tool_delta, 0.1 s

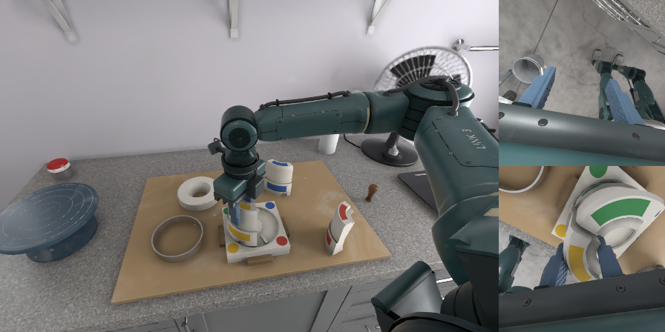R -16 385 346, 0 100 0, 58 0 82, 36. L -470 235 -13, 0 100 -1, 87 0 50, 69. Base. Camera 516, 0 59 80, 100 0 0

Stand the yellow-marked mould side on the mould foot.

R499504507501499500464 L499500500500500500500 B500500500
